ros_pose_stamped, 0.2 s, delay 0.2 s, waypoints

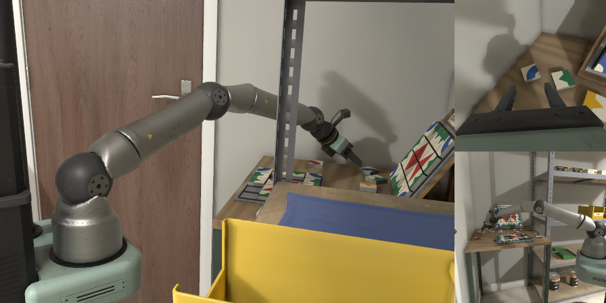R 914 -1 50, 76 -16 -63, -27 -96 -8, 59. Base. Camera -231 -885 443, 56 78 -27, 82 -58 3
pose: {position: {x: 0.9141, y: -0.0009, z: 0.0500}, orientation: {x: 0.893, y: -0.141, z: 0.427, w: 0.023}}
gripper: {position: 0.0591}
base: {forward: 0.0000, left: 0.0000, turn_left: 0.000}

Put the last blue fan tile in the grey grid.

pose: {position: {x: 0.9718, y: -0.0198, z: 0.0400}, orientation: {x: 0.855, y: -0.059, z: 0.515, w: 0.037}}
base: {forward: -0.0004, left: 0.0004, turn_left: 0.000}
